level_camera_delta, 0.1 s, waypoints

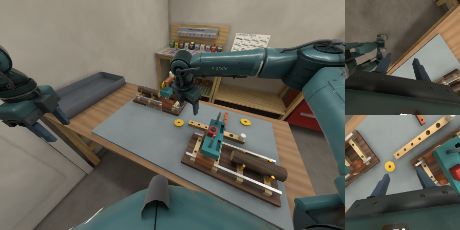R 72 323 401, 21 96 18, 67 -1 -74, 72. L -352 271 232, 0 100 0, -9 0 100, 58. Base. Camera 512, 0 67 74, 100 0 0

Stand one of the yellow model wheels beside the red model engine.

R470550550512524486500 L500500500501499501500 B500500500
